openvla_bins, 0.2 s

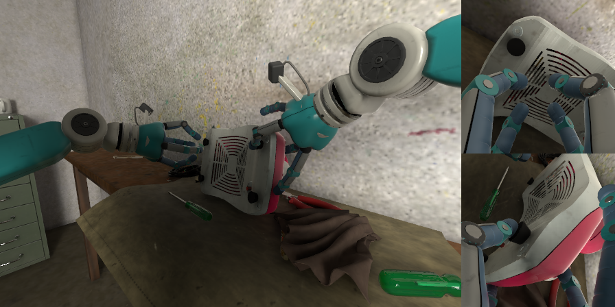R 72 -12 405, -47 38 80, 88 11 46, 55, tips 0 -34 123, 75 0 122, 0 34 123, -78 0 120. L -85 -15 525, 85 12 52, 22 -96 -14, 33, tips 0 23 123, 23 0 123, 0 -23 123, -23 0 123. Head 44 12. Camera 234, 0 -98 -21

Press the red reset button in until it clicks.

128 128 128 128 128 128 80 128 128 128 128 128 128 128 128 128 128 128 128 138 140 105 128 136 128 67 128 128 128 128 128 128 128 128 128 128 128 128 128 128
